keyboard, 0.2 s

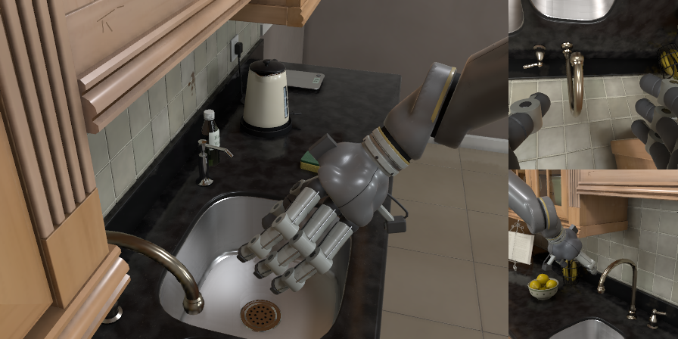R 30 444 531, -72 69 -7, -9 -18 -98, 99, tips 0 -62 176, 30 60 178, 0 60 178, -30 60 178. Camera 1725, 1 53 85, 100 -1 0

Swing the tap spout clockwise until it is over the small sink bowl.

> d1 s1
